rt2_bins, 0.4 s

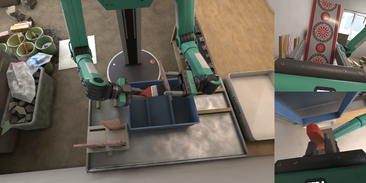R 572 39 967, -1 88 -47, -100 -1 1, 19. L 560 135 1041, 1 -97 23, -100 -1 0, 75. Base. Camera 815 12 1570, -40 0 -92, 7 100 -3

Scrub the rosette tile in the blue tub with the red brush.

0 131 107 193 128 128 128 255 128 128 128 128 128 128 105 128 128 128
